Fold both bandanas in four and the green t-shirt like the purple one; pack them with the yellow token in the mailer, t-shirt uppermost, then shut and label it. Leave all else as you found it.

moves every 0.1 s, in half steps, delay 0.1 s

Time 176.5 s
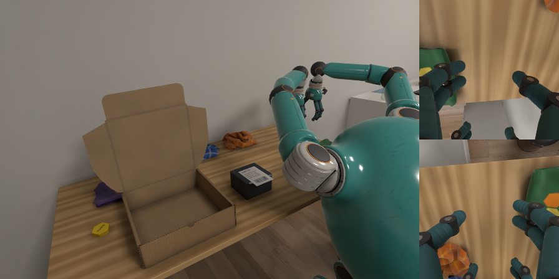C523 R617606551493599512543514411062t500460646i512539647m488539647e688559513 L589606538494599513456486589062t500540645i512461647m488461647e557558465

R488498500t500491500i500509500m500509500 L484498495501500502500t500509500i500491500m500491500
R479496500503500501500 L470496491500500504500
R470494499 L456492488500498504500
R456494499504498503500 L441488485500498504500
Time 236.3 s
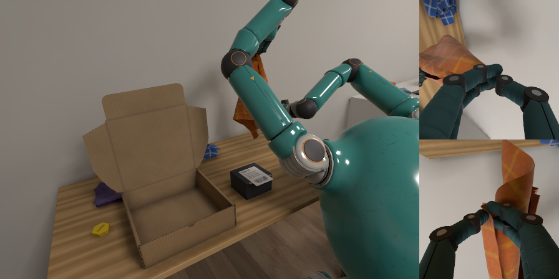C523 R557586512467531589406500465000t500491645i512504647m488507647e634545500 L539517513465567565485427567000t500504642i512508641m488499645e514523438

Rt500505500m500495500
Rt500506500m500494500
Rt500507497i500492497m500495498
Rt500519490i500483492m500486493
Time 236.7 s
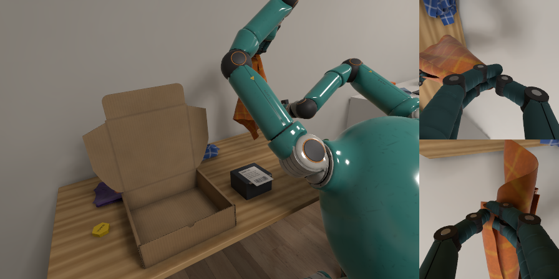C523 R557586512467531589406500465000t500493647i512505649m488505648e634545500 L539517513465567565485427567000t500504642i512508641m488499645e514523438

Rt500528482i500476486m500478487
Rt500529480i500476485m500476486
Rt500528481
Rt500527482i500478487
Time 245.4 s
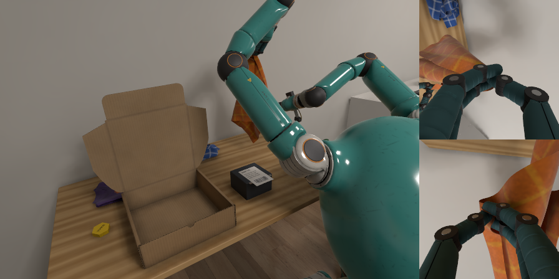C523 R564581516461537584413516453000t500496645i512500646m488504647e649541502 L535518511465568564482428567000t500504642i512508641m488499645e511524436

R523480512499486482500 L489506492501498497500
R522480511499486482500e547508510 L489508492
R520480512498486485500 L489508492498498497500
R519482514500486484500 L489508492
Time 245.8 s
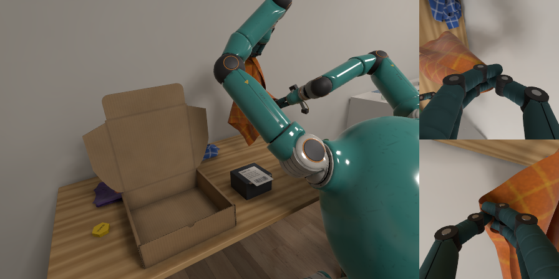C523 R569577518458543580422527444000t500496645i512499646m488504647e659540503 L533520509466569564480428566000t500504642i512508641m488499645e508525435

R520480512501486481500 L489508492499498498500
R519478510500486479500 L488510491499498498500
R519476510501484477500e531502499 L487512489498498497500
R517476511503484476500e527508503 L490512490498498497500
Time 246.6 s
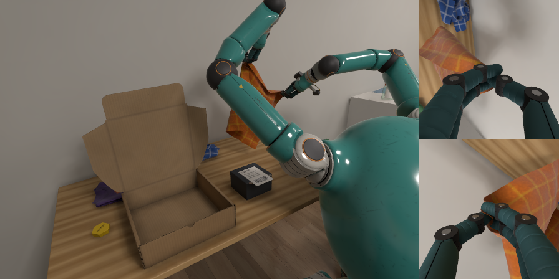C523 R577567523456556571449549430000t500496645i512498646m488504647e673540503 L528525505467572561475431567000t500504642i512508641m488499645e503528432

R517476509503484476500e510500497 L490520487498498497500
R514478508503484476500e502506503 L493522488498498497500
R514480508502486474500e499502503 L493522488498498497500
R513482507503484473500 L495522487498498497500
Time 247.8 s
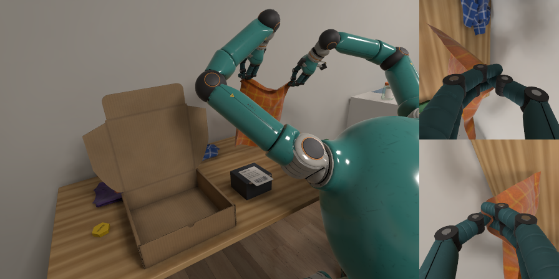C523 R585557526466575557506562422000t500496645i512498646m488504647e675538501 L526541497471579554466439571000t500504642i512508641m488499645e494535427

R506492499498482480500 L500532488493498495500
R506492499498484480500 L501530490494500497500e492506490
R506494499497486483500 L501530490495500496500
R506496499498486485500 L503528489495498496500
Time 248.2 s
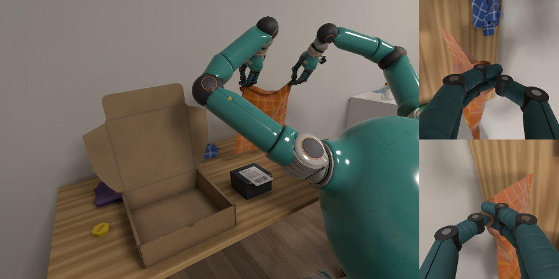C523 R587556525470581551524558422000t500496645i512498646m488504647e673537501 L526548494473582550463443573000t500504642i512508641m488499645e491537426

R503496498499488487500 L502524492495498496500
R502496499499490489500 L503520494496500497500
R502498499498492492500 L502516495496500497500
R502500499498494492500 L502514495
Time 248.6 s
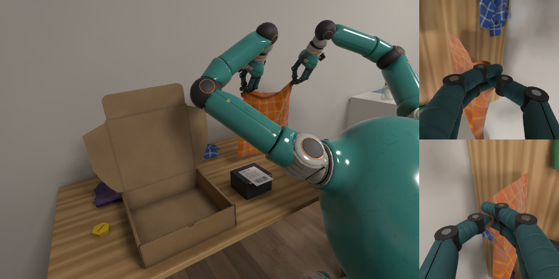C523 R588555525473584548536554424000t500496645i512498646m488504647e671536500 L526553493475584548461446575000t500504642i512508641m488499645e490539425

L501510497
R499500498501498497500 L502504499499500498500
L500502500
hold
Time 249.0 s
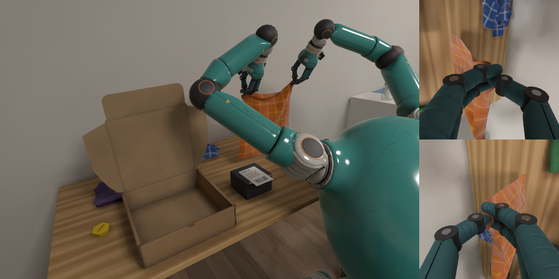C523 R588555525475585547540553425000t500496645i512498646m488504647e670536500 L527555492475585547460447575000t500504642i512508641m488499645e489540424

hold
hold
hold
hold
hold
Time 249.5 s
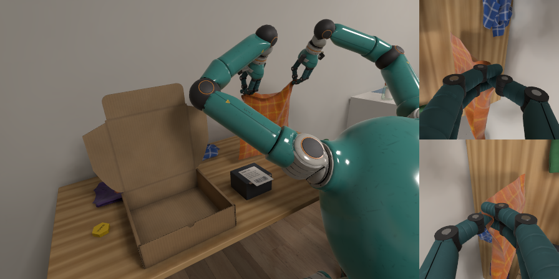C523 R588555525475585547540553425000t500496645i512498646m488504647e670536500 L527555492476585547460447575000t500504642i512508641m488499645e489540424

hold
R502500499 L501500497
R503500496 L502500495
R504502491e506494494 L502500492
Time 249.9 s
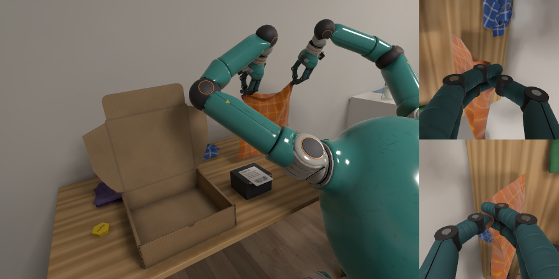C523 R588555525475585547539553425000t500496645i512498646m488504647e670536500 L527555492476585547460447575000t500504642i512508641m488499645e489540424

R505502488 L502500487
R506504483 L504502482
R507506480 L504506479
R507508480 L503508477
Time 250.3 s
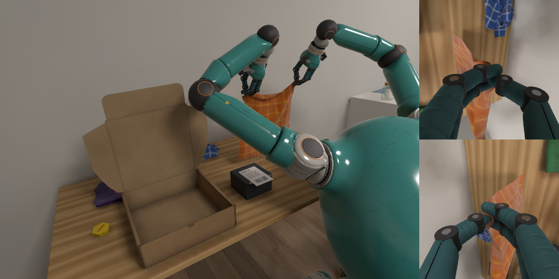C523 R589556521475585547540553425000t500496645i512498646m488504647e672535500 L527555489476585547460447575000t500504642i512508641m488499645e489540423

R507510480 L502510478
R505516484 L500514479
R502520487499498498500 L497518483
R501526493 L494524490
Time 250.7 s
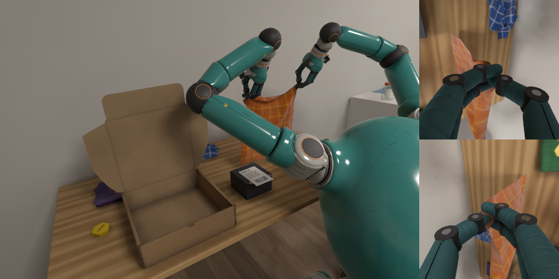C523 R590558518475585547540553425000t500496645i512498646m488504647e674535500 L528558484475585547460447575000t500504642i512508641m488499645e487541420

R498532497 L493530495
R497532502 L494530501
R495526507 L494526506498500501500
R492522514497500499500 L491522512
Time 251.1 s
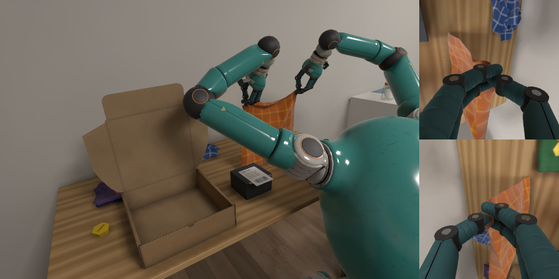C523 R590565517475585547540553425000t500496645i512498646m488504647e674538501 L526564483475585547460447575000t500504642i512508641m488499645e485544418

R488520520 L490520519497500499500e497504499
R485518527497500499500e490506506 L487520526
R484518529e487504505 L484518529499500498500
R483518530499500498500 L484518532499500498500
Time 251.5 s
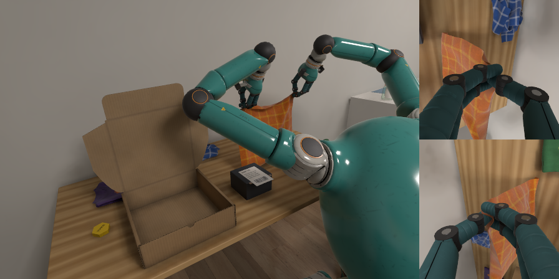C523 R587569522476586545540551424000t500496645i512498646m488504647e673540503 L524568488475586545460449576000t500504642i512508641m488499645e484545418

R484520529499500498500 L484518529497500499500
R486520528 L485520527
R487520526497500499500 L487520526499500498500
R488520523 L488520523
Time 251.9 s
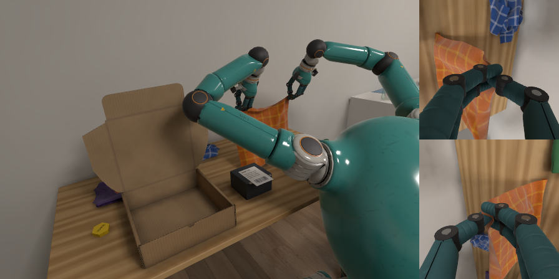C523 R584573528477587544541550424000t500496645i512498646m488504647e670542504 L520572494476587544459450577000t500504642i512508641m488499645e484547421

R488520520 L488522523
R488522520 L489522522500500500500
R488522520 L489522522
R489522522499500498500 L488522520499500498500
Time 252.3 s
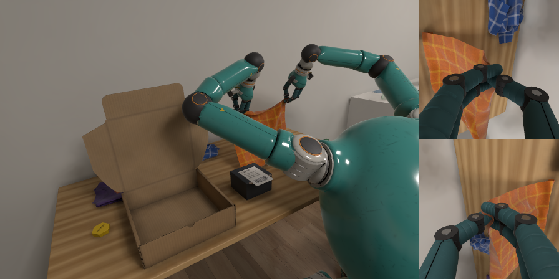C523 R582578533477587543541549423000t500496645i512498646m488504647e668545506 L518577499476587543459451577000t500504642i512508641m488499645e483549422

R488524523 L488524520
R488524523 L488524520497500499500
R488522520498500501500 L489524522
R488522520497500499500 L489522522
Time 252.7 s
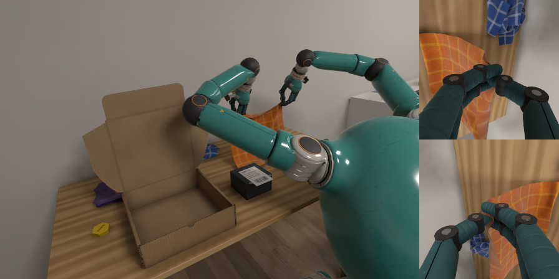C523 R579583537478588543541548423000t500496645i512498646m488504647e665548508 L515582503477588542459452577000t500504642i512508641m488499645e483551424

R489522522 L489522522
R489522522e490506503 L487522521
R488524520 L488522520499500498500
R488522520 L488524520
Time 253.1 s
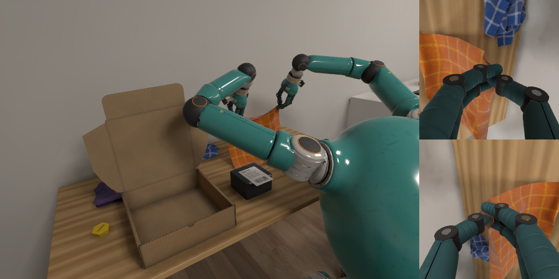C523 R577588542478588542541547422000t500496645i512498646m488504647e662550509 L513587508477588542459452578000t500504642i512508641m488499645e482553426

R488524523 L489524522
R488522523 L489522522
R488522520 L489522522
R490522519 L488522520e501504506
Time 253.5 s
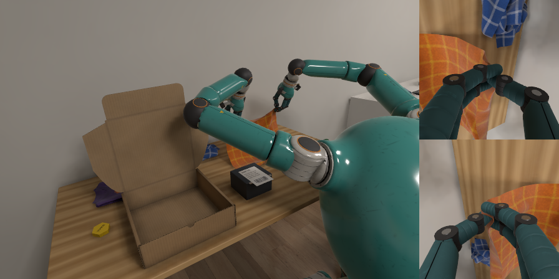C523 R574593547478588542541547422000t500496645i512498646m488504647e660553510 L510592513478588541458453578000t500504642i512508641m488499645e482555428

R490522519 L490522519e501504506
R490520519 L492518518e502504508
R491518517 L491518517
R492514514 L492516514
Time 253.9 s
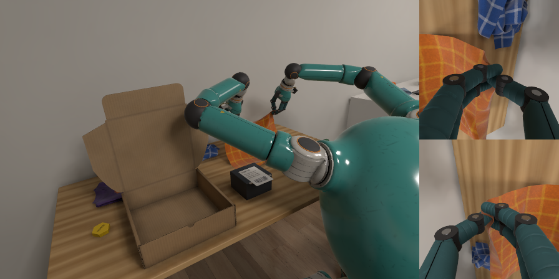C523 R572597551478588542541547422000t500496645i512498646m488504647e657556511 L508596517478588541458453578000t500504642i512508641m488499645e483556430

R494510510 L492512511
R496508509 L496508509
R497508506 L497508506
R496506505 L498506505
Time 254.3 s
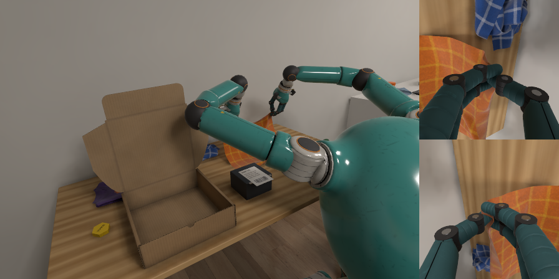C523 R571600553478588542541547422000t500496645i512498646m488504647e656557512 L507599519478588542458453578000t500504642i512508641m488499645e483557431

R497504504
hold
L500500500
hold
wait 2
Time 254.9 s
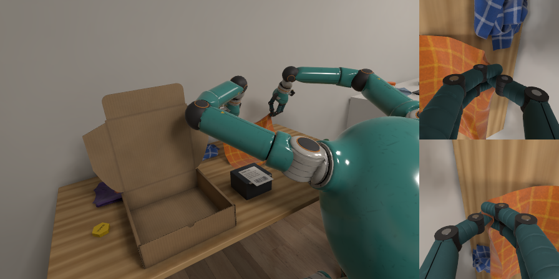C523 R570600554478588542541547422000t500496645i512498646m488504647e655558512 L507600520478588542458453578000t500504642i512508641m488499645e483557432

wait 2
R503496496 L501496497
R503490494 L503490494
R507480487 L507480484
R511472478 L511472478
R514462472e516474491 L515462473500502500500
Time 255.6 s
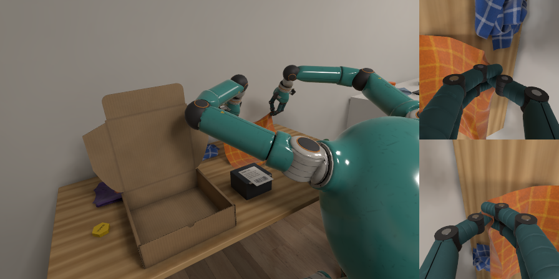C523 R571598552478588542541547422000t500496645i512498646m488504647e656557512 L507597518478588542458453578000t500504642i512508641m488499645e483557431

R516454468497500499500e518468488 L516456468
R520452466 L517452465
R519452464 L519452464
R521452463 L521452463
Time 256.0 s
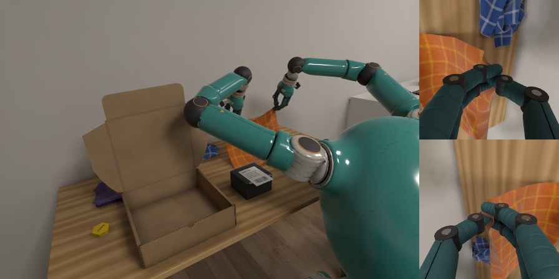C523 R575589546478588541541547422000t500496645i512498646m488504647e660551510 L511588512478588542459452578000t500504642i512508641m488499645e483554428

R521452463 L519452464
R519450464 L518452462
R519452464 L518452462
R521452463 L519454464e508478489
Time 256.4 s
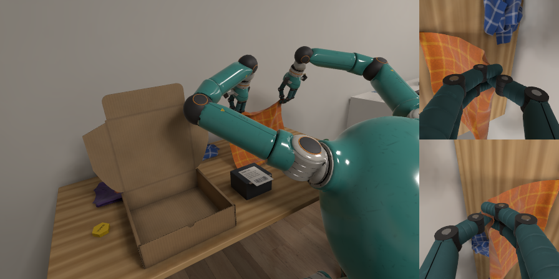C523 R579579538478588541541547422000t500496645i512498646m488504647e663546507 L515578504478588542459453578000t500504642i512508641m488499645e483550425

R521454463 L521454463e508478489
R522454461 L520454462e509480491
R522456461 L520456462e508482493
R522458461 L522458461e508482493
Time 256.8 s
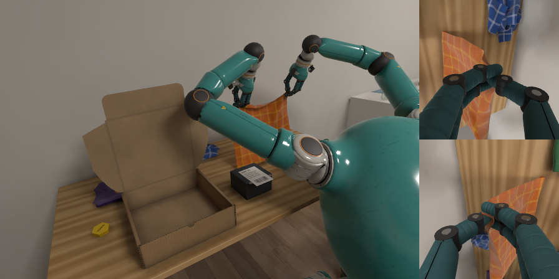C523 R583568530478588541541547422000t500496645i512498646m488504647e666541504 L519568496478588542459453578000t500504642i512508641m488499645e485546422

R522460458 L522460458e510480492
R524464457 L523462455
R524466457 L522466458
R523472462e515480482 L521472463
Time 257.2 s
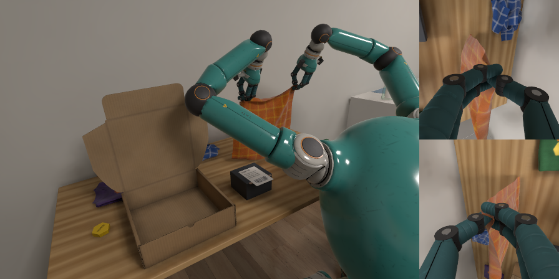C523 R588560521478588541541547422000t500496645i512498646m488504647e670536501 L524559487478588542459453578000t500504642i512508641m488499645e486542420

R516478468 L517478470
R511484478 L511484478
R507490487 L507490487
hold
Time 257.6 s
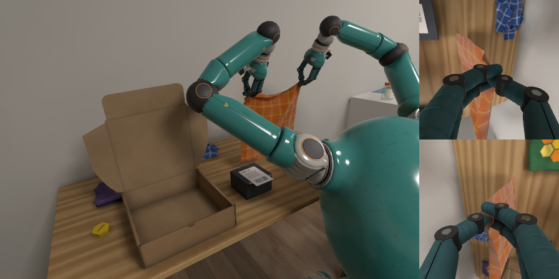C523 R592554514478589541541547422000t500496645i512498646m488504647e672533498 L528554480478588542459453578000t500504642i512508641m488499645e487540419

L501500497
R500500500
hold
hold
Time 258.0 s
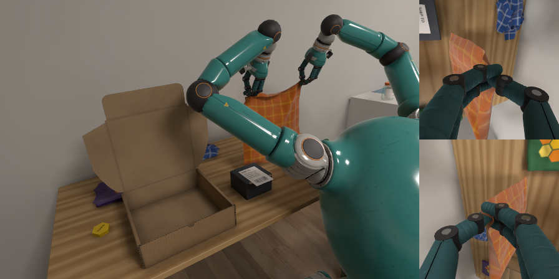C523 R592554513478589541541546422000t500496645i512498646m488504647e672533498 L528554479478588542459453578000t500504642i512508641m488499645e488540419

hold
hold
hold
hold
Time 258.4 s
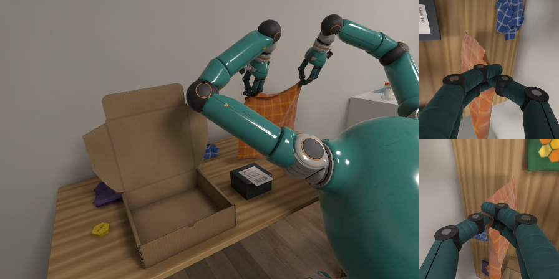C523 R592554513478589541541546422000t500496645i512498646m488504647e672533498 L528554479478588542459453578000t500504642i512508641m488499645e488540419

hold
hold
hold
hold
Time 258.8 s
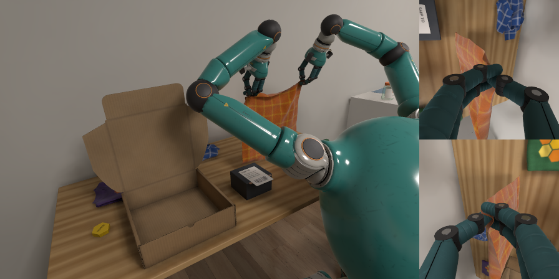C523 R592554513478589541541546422000t500496645i512498646m488504647e672533498 L528554479478588542459453578000t500504642i512508641m488499645e488540419

hold
hold
hold
hold
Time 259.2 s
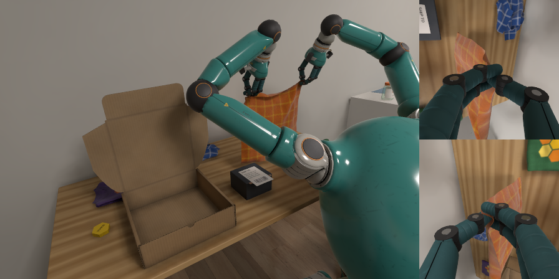C523 R592554513478589541541546422000t500496645i512498646m488504647e672533498 L528554479478588542459453578000t500504642i512508641m488499645e488540419

hold
hold
hold
hold
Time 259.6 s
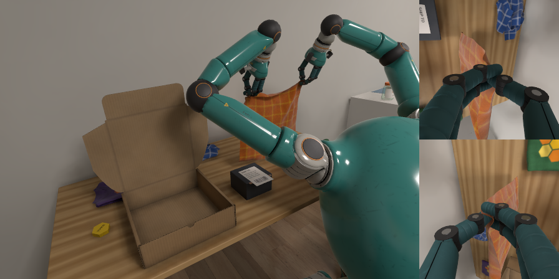C523 R592554513478589541541546422000t500496645i512498646m488504647e672533498 L528554479478588542459453578000t500504642i512508641m488499645e488540419

hold
hold
hold
hold
